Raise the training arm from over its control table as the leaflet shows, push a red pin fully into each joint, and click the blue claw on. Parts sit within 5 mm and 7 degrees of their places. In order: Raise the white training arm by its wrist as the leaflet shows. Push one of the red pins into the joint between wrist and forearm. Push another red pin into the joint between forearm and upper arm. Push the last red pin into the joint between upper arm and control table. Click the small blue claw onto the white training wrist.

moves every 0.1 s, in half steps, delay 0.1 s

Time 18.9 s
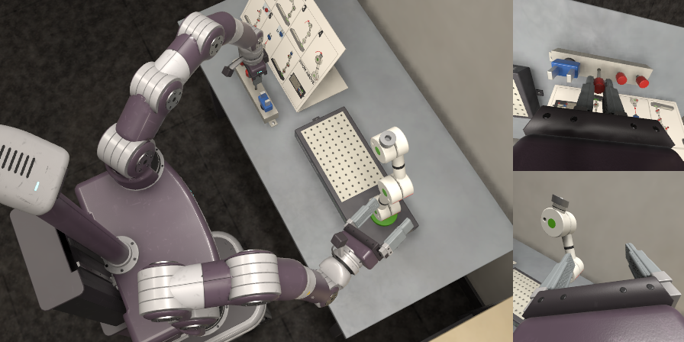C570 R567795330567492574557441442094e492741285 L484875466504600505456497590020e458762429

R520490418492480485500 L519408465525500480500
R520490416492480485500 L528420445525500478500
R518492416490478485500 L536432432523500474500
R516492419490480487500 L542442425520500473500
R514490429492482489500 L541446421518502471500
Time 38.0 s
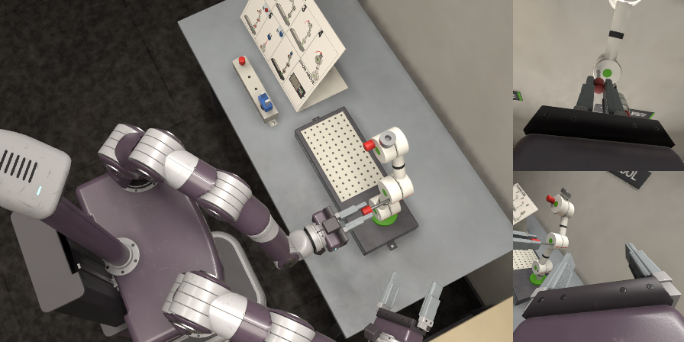C570 R574792296541493591557424469094e503750263 L558827344590500544456500590020e474768335

L505498505
hold
hold
hold
L507498505
L518498510
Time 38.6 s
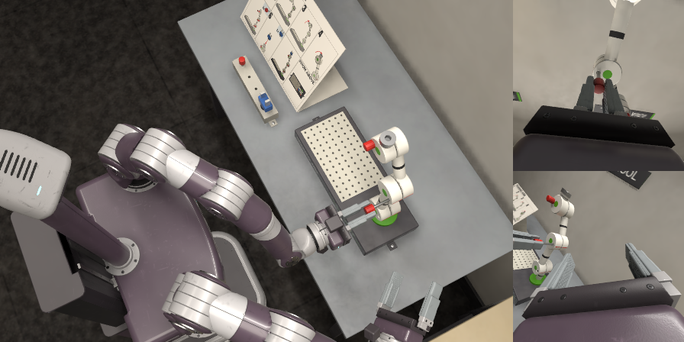C570 R574792296541493591557424469094e503750263 L559827345590500544456500590020e475768336

L524498515
L526498514
L524498515
L522498513
L518498510
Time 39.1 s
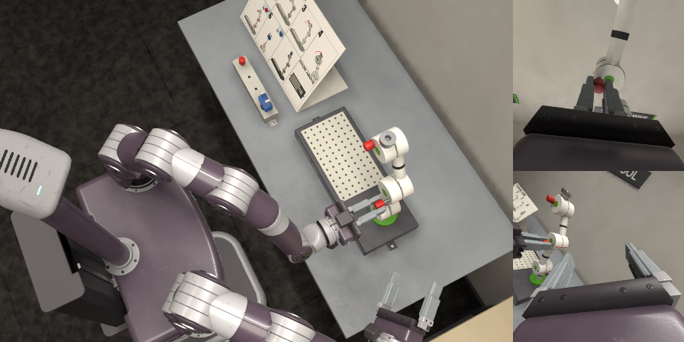C570 R574792296541493591557424469094e503750263 L567828349590500544456500590020e479771339

L513498508
L507498505
L503498504
hold
hold
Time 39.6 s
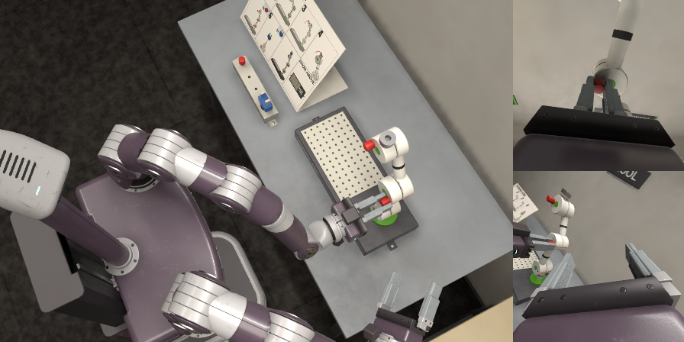C570 R574792296541493591557424469094e503750263 L569828350590500544456500590020e479771340

L500498502500500500515
L498500500500500500522
hold
L492498499
L477496493
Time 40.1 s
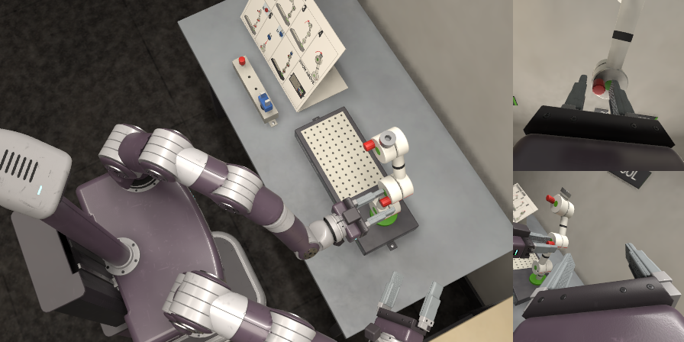C570 R574792296541493591557424469094e503750263 L569828350590500544456500590042e479771340

L460498488
L439498485
L424502489498500500500
L421510514489506506500
L426518543479514511500
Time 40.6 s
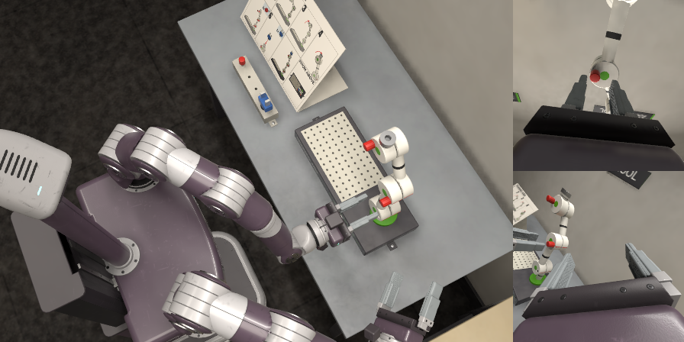C570 R574792296541493591557424469094e503750263 L555829347590502543457501590042e473764337

L437524570476516516500
L448528588474512518500
L453530594477510522500
L451530594481508525500
L447530595486504526500
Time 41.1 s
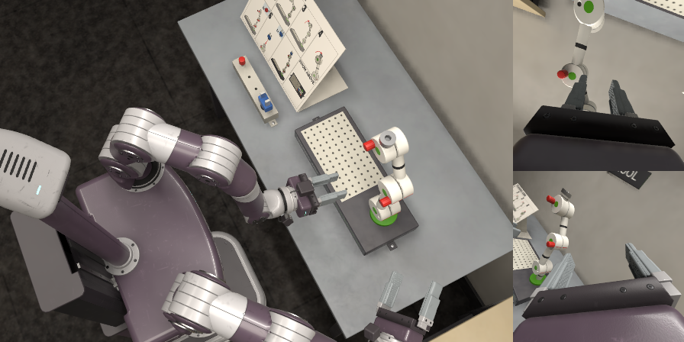C570 R574792296541493591557424469094e503750263 L539836368592526528468515593042e469753357

L449528594490500526500
L449528596492498527500
L448528597496498529500
L448528597500496528500
L448528597502492530500
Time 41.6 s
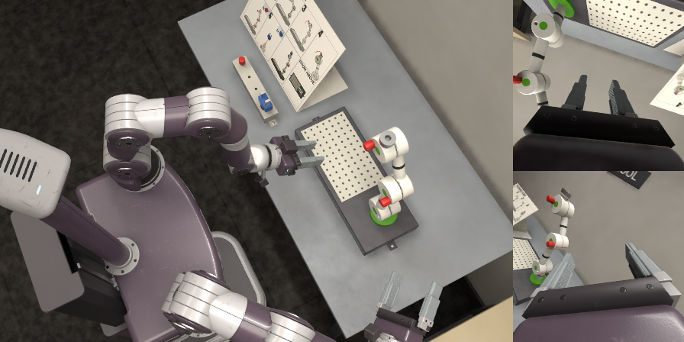C570 R574792296541493591557424469094e503750263 L525844394583551525464514592042e465746379

L448528597503490532500
L446528597505490534500
L446528597505490534500
L446528599505490536500
L446526599503492536500
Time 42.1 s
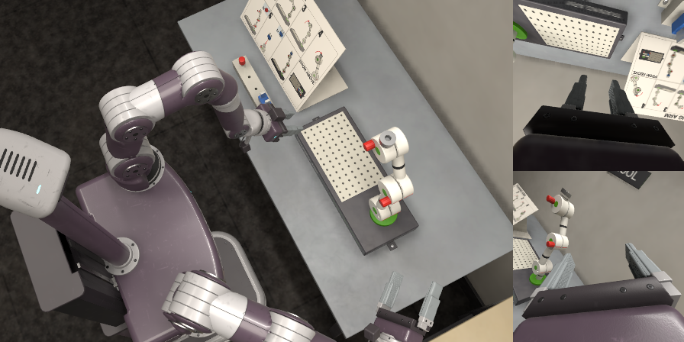C570 R574792296541493591557424469094e503750263 L511853420561572532455498589042e460743395

L447526595501492534500
L445524595497494533500
L447524593494494531500
L447524595492494529500
L449524592490496528500
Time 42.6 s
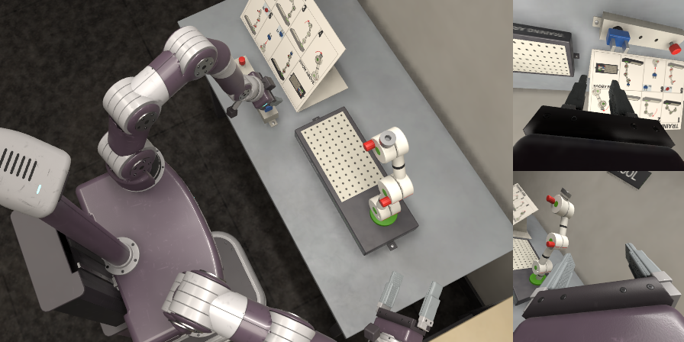C570 R574792296541493591557424469094e503750263 L496860446535588532454486587042e456746410

L452522588488498526500
L455520581487498522500
L450520584485498520500
L448522588483500519500
L450526588480500517500
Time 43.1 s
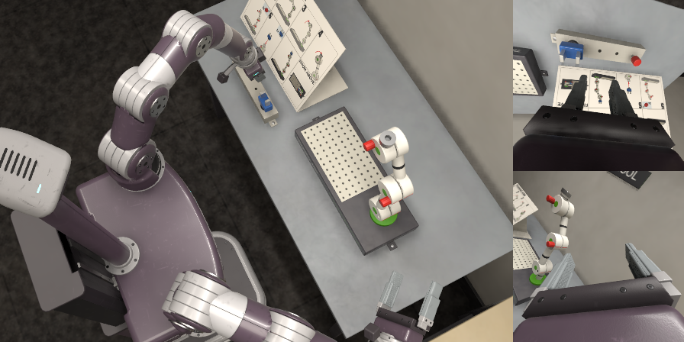C570 R574792296541493591557424469094e503750263 L483867469513597519455488589042e452755426

L454532588478500517500
L464540572480500515500
L475546548483500511500
L486542526491500505500
L494532513
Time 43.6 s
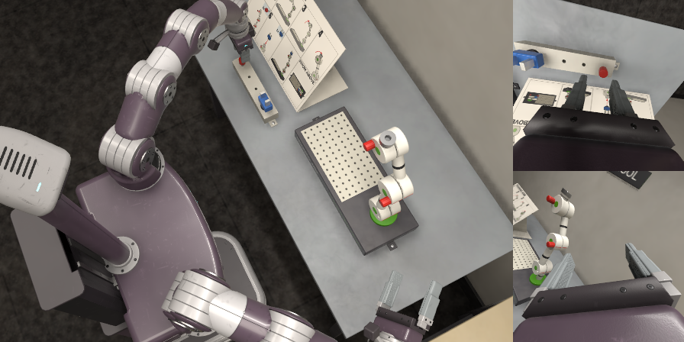C570 R574792297541493591557424469094e503750263 L472878488500600500456500590042e448778439

L501520506
L501510504
L500504502
hold
hold
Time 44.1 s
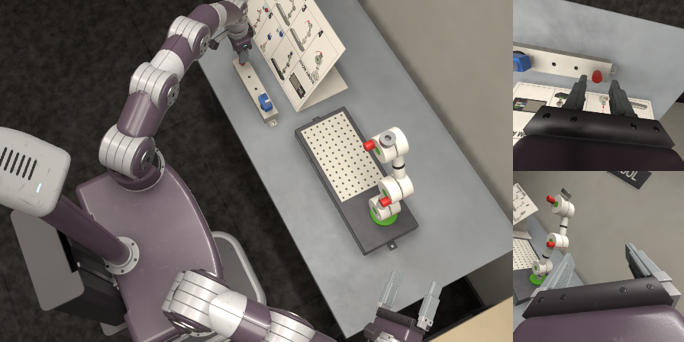C570 R574792297541493591557424469094e503750263 L471882490500600500456500590042e448782440

hold
L500498498
hold
L501500496
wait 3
L500514498
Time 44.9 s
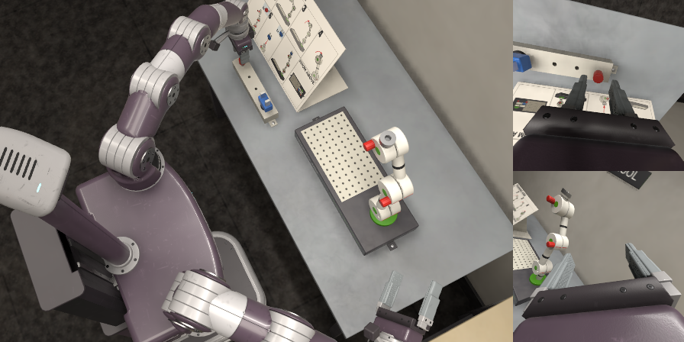C570 R574792297541493591557424469094e503750263 L472882489500600500456500590042e449782439

L500530498
L500536498
L500534498
L498524498
L498512498
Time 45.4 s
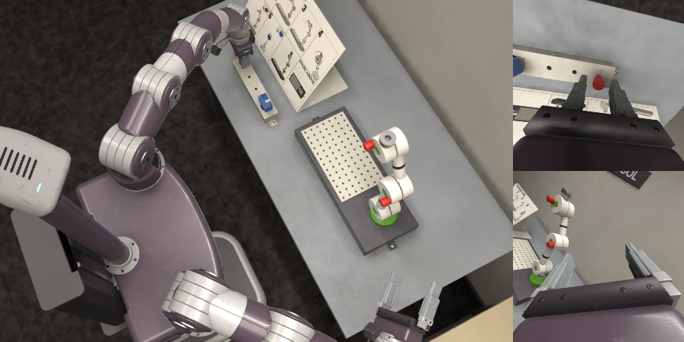C570 R574792297541493591557424469094e503750263 L472891489500600500456500590042e449790440

hold
hold
L500498498500500500460
L500498498500500500460
L498498500500500500473
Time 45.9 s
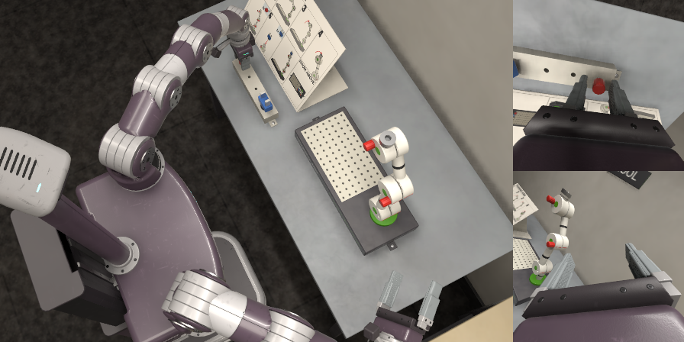C570 R574792297541493591557424469094e503750263 L472892489500600500456500590020e449790440

hold
hold
hold
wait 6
Le503490504
L498488498
